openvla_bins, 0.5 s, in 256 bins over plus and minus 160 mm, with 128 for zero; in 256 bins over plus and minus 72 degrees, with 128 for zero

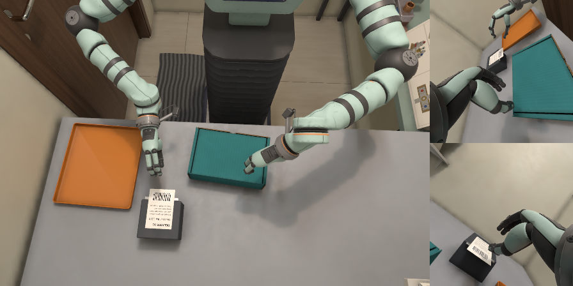R -155 70 800, 18 89 41, -4 43 -90, 32, tips 13 17 105, 18 62 105, 3 61 105. L 120 59 792, 1 34 94, 91 -38 13, 34, tips 12 -16 104, 18 -63 105, 4 -62 105. Base. Camera 1779, -1 -33 -94

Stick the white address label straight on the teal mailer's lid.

127 135 129 129 128 128 100 128 128 128 128 128 128 128 128 128 128 135 129 129 128 128 107 128 128 128 128 128 128 128 128 128 121 128 128
